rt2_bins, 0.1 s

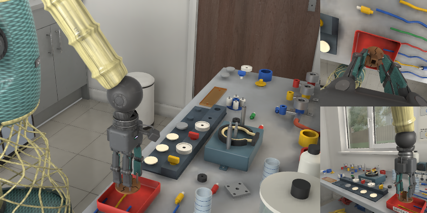R 581 -554 88, 0 0 -100, -44 -90 -1, 42. Camera 680 -1482 747, -1 90 -45, 100 2 1

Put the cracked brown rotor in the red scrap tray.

0 128 128 122 128 128 128 174
